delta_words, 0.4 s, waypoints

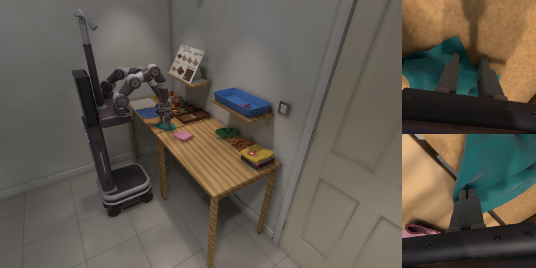R -258 906 1693, 0 99 10, -5 -10 99, 2. L -320 937 1827, 1 100 -6, 82 3 57, 31. Base. Camera 951, 1 50 86, 100 -2 0

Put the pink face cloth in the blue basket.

R right 0 tipaway 0 close 1 L left 9 down 3 away 17 B500500500
